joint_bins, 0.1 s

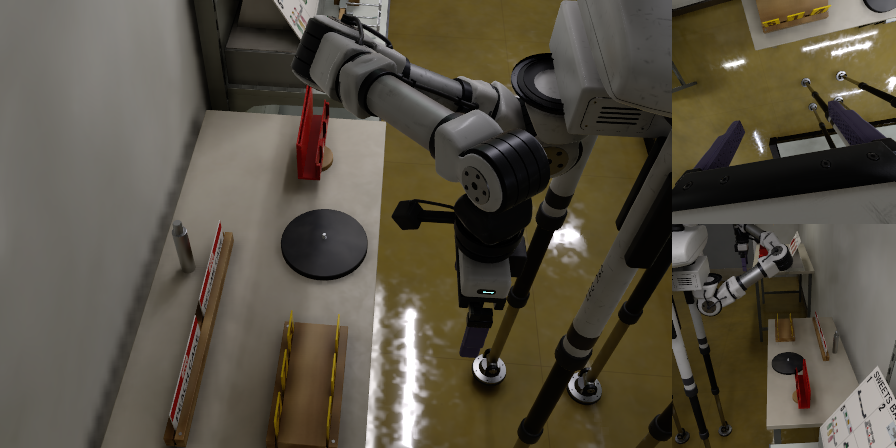R joints -3 115 -62 113 -55 103 -54, 378 344 1152, 0 0 -100, 0 -100 0, 110. Torso joints 628. Base. Camera 508 808 1845, 4 -64 -77, -100 -6 1

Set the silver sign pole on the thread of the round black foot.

137 123 128 132 124 130 122 162 128 128 128 128
